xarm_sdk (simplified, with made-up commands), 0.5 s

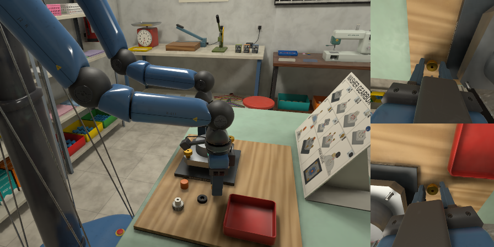R 575 -161 875, -1 0 -100, 11 -99 0, 38. L 522 115 875, 1 0 -100, -22 -97 0, 38. Base. Camera 577 -752 1367, -13 89 -44, 99 13 -3
right.set_servo_cartesian([575.1, -160.8, 874.9, -179.9, 0.3, 6.5])
right.set_gripper_position(343)
left.set_servo_cartesian([521.6, 114.8, 875.4, 179.8, -0.4, -13.0])
left.set_gripper_position(347)
base.move(0.0, 0.0, 0.0)

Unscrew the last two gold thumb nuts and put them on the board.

right.set_servo_cartesian([575.2, -160.8, 892.8, -179.9, -0.1, 1.0])
left.set_servo_cartesian([521.1, 114.0, 894.1, 180.3, -0.3, -18.5])
base.move(0.0, -0.2, 0.0)
